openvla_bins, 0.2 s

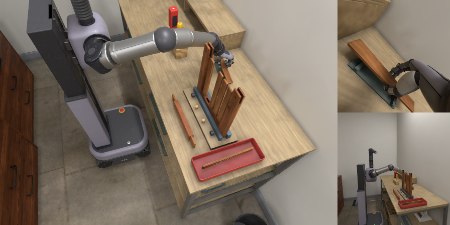R 293 -249 1149, 2 59 81, 99 -11 5, 23, tips 12 20 104, 20 55 106, 6 56 105, -8 34 51. Base. Camera 877, 1 -55 -84

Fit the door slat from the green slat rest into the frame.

125 122 108 148 153 138 27 128 128 128 128 128 128 128 128 128 128 128 126 128 128 128
